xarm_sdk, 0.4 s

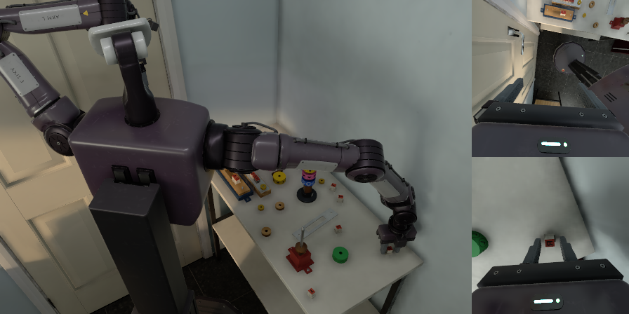R 242 -685 25, 0 0 -100, 29 -96 0, 38. L 322 139 585, 0 0 -100, -70 -71 0, 110. Base. Camera -614 -384 1227, 70 18 -69, 20 -98 -5
right.set_servo_cartesian([242.0, -685.5, 24.9, -179.8, -0.2, 16.7])
right.set_gripper_position(294)
left.set_servo_cartesian([322.1, 138.6, 584.7, 179.9, 0.2, -44.7])
left.set_gripper_position(850)
base.move(0.0, 0.0, 0.0)

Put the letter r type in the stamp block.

right.set_servo_cartesian([241.6, -685.2, 24.4, -179.8, -0.1, 16.8])
right.set_gripper_position(0)
left.set_servo_cartesian([322.8, 138.4, 584.5, 179.9, 0.1, -44.7])
